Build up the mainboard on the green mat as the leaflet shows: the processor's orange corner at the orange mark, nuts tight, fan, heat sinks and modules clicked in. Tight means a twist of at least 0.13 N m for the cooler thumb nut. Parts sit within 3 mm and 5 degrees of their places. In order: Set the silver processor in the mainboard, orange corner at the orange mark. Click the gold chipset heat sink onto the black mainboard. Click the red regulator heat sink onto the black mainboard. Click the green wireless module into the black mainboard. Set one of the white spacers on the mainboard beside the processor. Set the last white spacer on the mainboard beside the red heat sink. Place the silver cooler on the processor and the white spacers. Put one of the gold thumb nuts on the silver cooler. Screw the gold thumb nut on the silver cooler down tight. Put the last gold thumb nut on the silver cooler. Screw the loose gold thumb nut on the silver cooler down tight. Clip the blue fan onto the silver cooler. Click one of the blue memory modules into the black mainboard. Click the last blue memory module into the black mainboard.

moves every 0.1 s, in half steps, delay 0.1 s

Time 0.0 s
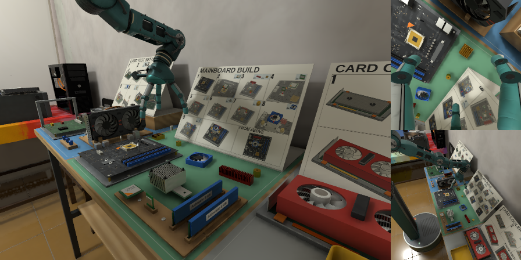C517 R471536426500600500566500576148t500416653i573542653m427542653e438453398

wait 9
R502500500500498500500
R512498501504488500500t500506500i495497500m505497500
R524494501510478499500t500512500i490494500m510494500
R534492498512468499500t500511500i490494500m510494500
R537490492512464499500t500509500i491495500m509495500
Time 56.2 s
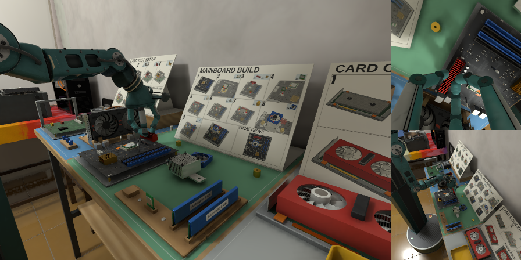C517 R457553412505600504430506429010t500475653i507504647m493504647e410491340

Ri486490489m513490490
Ri486490489m513490490
R500498496502500500500i486490489m513490489
R499498492i487490489m513490489
R499498492502500500500t500525488i487490489m512490490
Ri487490489m512490490
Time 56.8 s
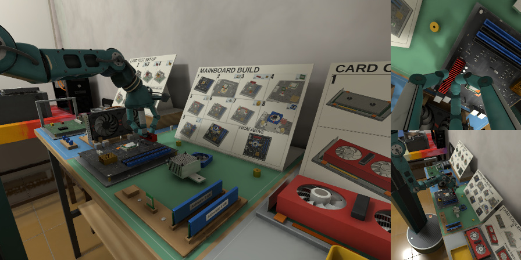C517 R457553411505600505430507429010t500475653i507504647m493504647e410491339

R500502500i487490489m512490489
R500506502i487490490m512490490
R500508502i487490490m512490490
R500508500i487490489m512490490
R500508498i487490489m512490490
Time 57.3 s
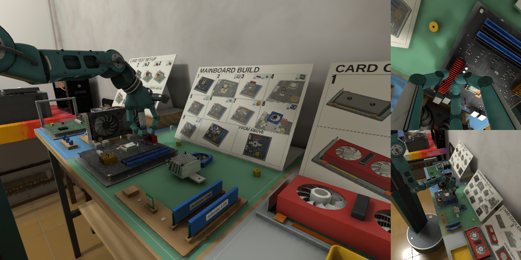C517 R457554411505600505430507429010t500475653i507504647m493504647e409491338

R500506500i487490489m512490490
R500504500i487490489m512490490
Ri487490489m512490490
Rt500526487i487490489m512490490
Ri487490489m512489490
R500502500t500530484i483487485m516487486
R500506500t500535479i477484478m522484479
R500510500t500536479i476484477m523484478
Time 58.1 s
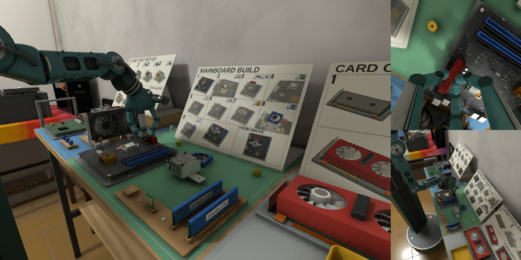C517 R457555411505600506430507429010t500475653i507504647m493504647e410491338

R500514500i476484477m523484478
R500520500i476484477m523484478
R500526500i476484478m523484479
R500530500
hold
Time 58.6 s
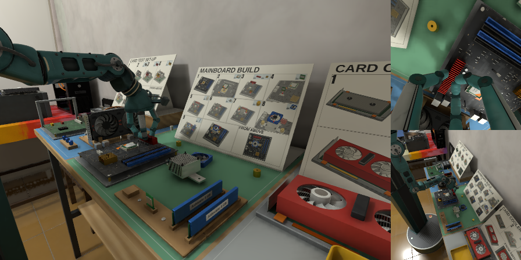C517 R457556411506600507430509429010t500475653i506504647m494504646e410491338

R502526502
R502518502
R502508502
R502502502
R502498500
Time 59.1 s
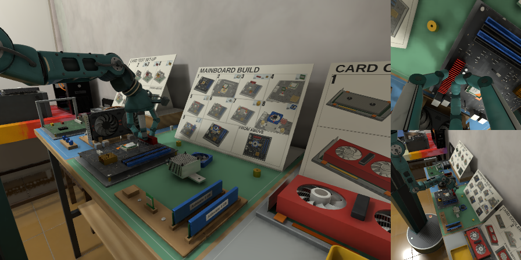C517 R457556411505600506430508429009t500475653i506503647m494503646e409491338

hold
R500498500
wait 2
Rt500533481i478488480m521488481
Rt500519490i493496493m507496494
Rt500502498i512507503m488507504
Rt500496500i519511506m481511506
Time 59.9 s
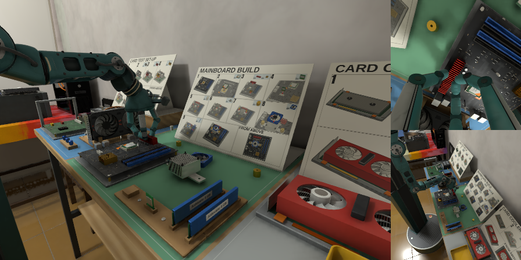C517 R457556411505600505430507429010t500474652i506504647m494504646e409491338

R500498500t500496500i522513506m478513506
Rt500496500m485509504
Rt500498500i505503501m495503501
hold
R500488500t500501500i498499500m502499500
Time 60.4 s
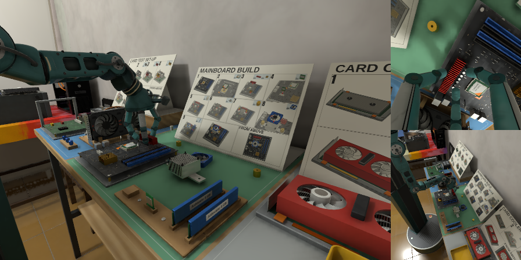C517 R457555411505600506430507429045t500470652i528516653m473516653e410491338

R498466498t500501500
R502456482500506500500
R510464450500518502500
R521478421500528502500
R527488402498536504500
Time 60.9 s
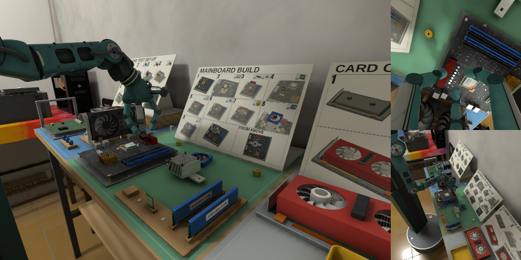C517 R458548407505600506426507433042t500471652i526515653m475515653e408491335

R530496394498540504500
R530500394498540502500
R530502394498540502500
R530502394498540502500
R530504394496540502500
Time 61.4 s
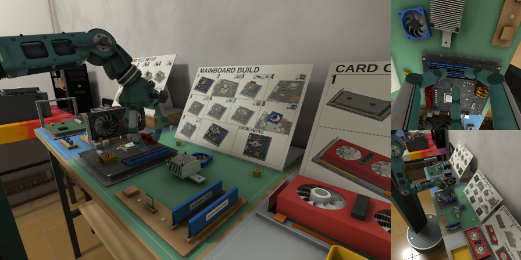C517 R465546379503600504407504462042t500471652i526515653m475515653e398490326

R530506394496540502500
R532506394496540502500
R532508392496540502500
R530508394496540502500
R530508396496538500500
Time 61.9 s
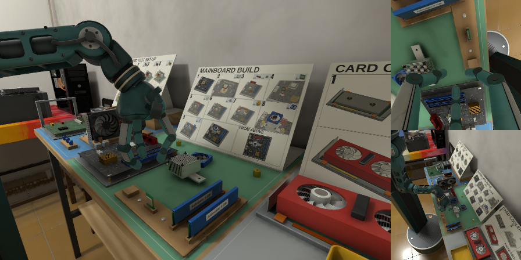C517 R473548349501600502400500502042t500471652i526515653m475515653e392490329

R528508408496534500500
R522506429496526500500
R515502454496516500500
R506502479
hold
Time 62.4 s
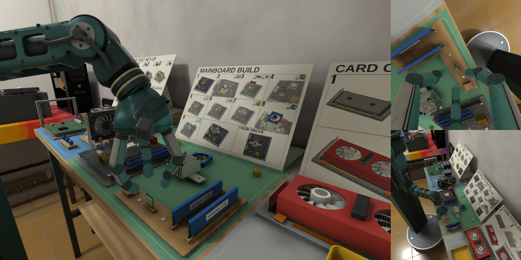C517 R479549330500600501403500525042t500471652i526515653m475515653e395490334

hold
R500518500t500503500i497498500m503498500
R502536500t500505500i495497500m505497500
R502542500
R500536500t500502500i498499500m502499500
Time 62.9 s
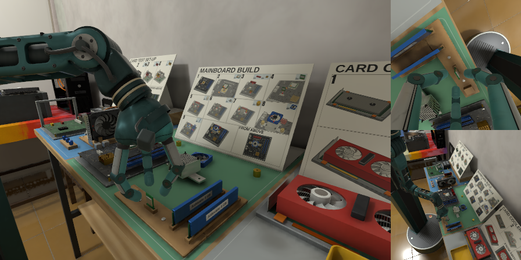C517 R479554330500600500403500525035t500474652i523513653m478513653e396490334

R498522500t500508497i489494495m511494495
Rt500502500i498499500m502499500
R500502500t500506498i492495497m508495497
Rt500512495i485491492m515491492
Rt500498501i503501501m497502501
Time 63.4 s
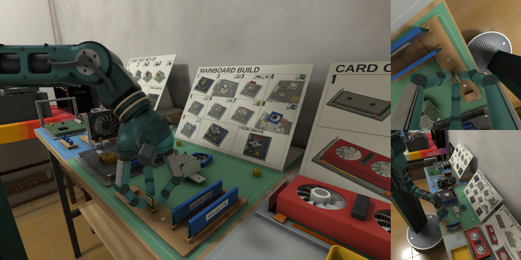C517 R479558330500600500403500525020t500481651i515509651m485509651e396490334

Rt500497502i504502503m496502503
hold
Rt500502499i497498499m503498499
Rt500506498i491495496m509495496
Rt500503501i497499501m502499501
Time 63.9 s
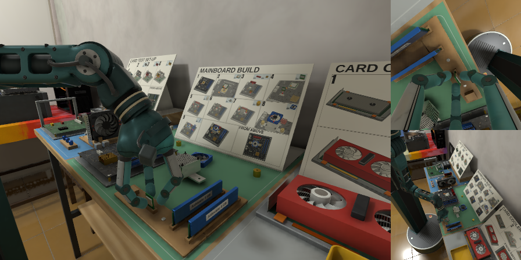C517 R479558330500600500403500525017t500482651i514508651m486508651e396490334

Rm500500502
Rt500501502i505503503m495503503
Rt500504501i504502501
Rt500505500
Rt500505500
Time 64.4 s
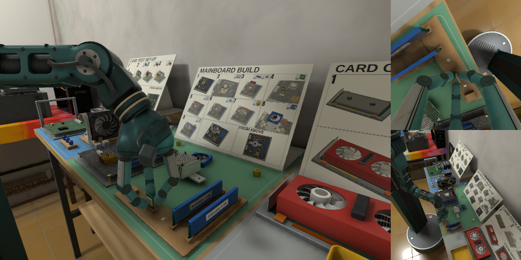C517 R479558330500600500403500525016t500486653i515509653m485509653e396490334

Rt500506500
Rt500505500
Rt500505500
Rt500503498i495497498m505497498
Rt500506496i491495496m510494496
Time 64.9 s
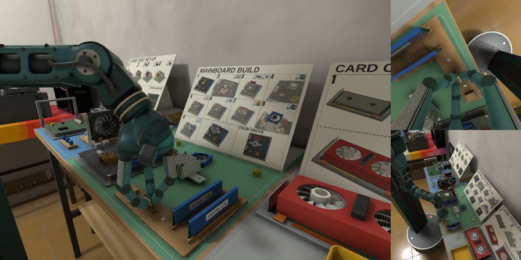C517 R479558330500600500403500525013t500493653i516509653m484509653e396490334

Rt500509495i487492494m513492494
Rt500506497i491495496m508495496
Rt500503499i495497498m502499499
Rt500502499i496498498m499500500
hold
hold
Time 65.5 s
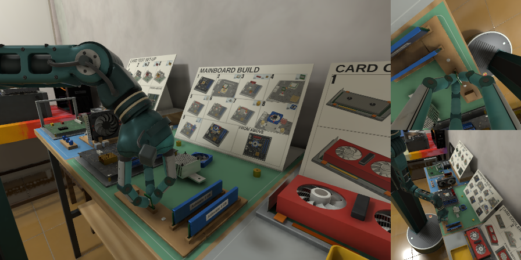C517 R479558330500600500403500525004t500494652i513507652m491505650e396490334

R500476500t500506497i492495496m505497497
R496454502t500510494i487492492m510494494
R480452522t500511494i486492492m511494494
R461466547500500502500t500513492i483490489m513492491
R444478569498500504500t500515490i480489487m516491489
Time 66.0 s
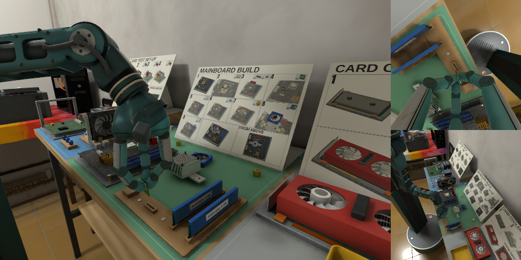C517 R476550333500600500403500525002t500495651i512507651m492504650e394490334

R437486580498500504500t500518489i478487485m518489487
R433492582498500504500t500520487i475486482m521488484
R431496584501500506500t500522485i473484479m523487481
R431496584501500506500t500523484i472484478m524486480
R433496584501500506500
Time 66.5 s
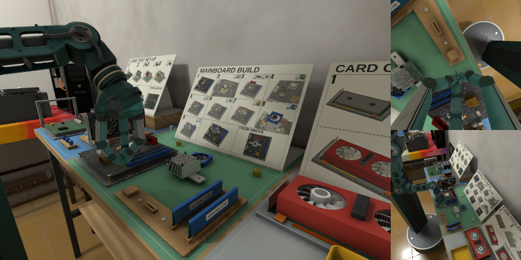C517 R459547354497600498403497525000t500495651i511506651m493504649e389488323

R433498584
R431500586499500506500
R431500586499500506500
R431502586501500506500
R433504582501500506500
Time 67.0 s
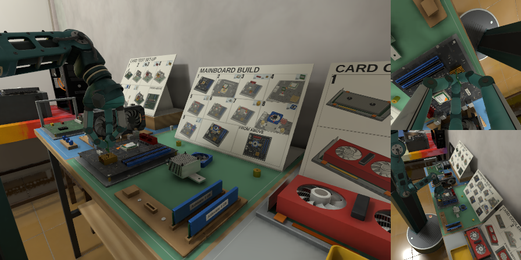C517 R441546376494600497403495525000t500495651i511506651m494504649e400490320

R436508578499500506500
R453518560499500506500
R470524538
R486516516
Rt500518489i478487485m518490487
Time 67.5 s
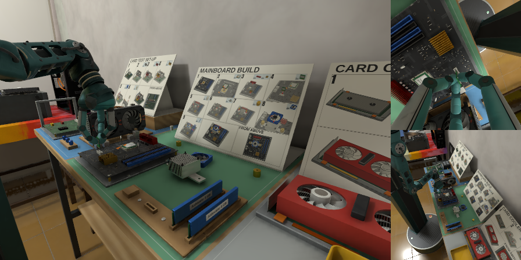C517 R429550391492600496403493525000t500495651i511506651m494504649e407491331

R500500500t500516490i480488487m516491489
hold
R500500500500498500500
R498502500503492492500
R498506498504488485500
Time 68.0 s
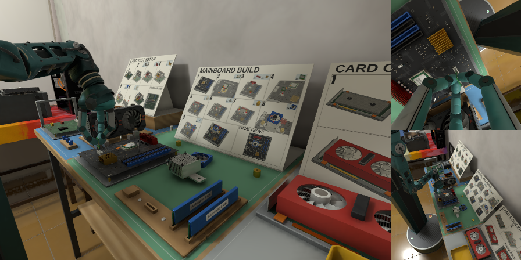C517 R429551391492600496403493524001t500495651i511507651m493504649e407491332

R498508498505492489500
R500508498
R500510500
R500510502
R500510502
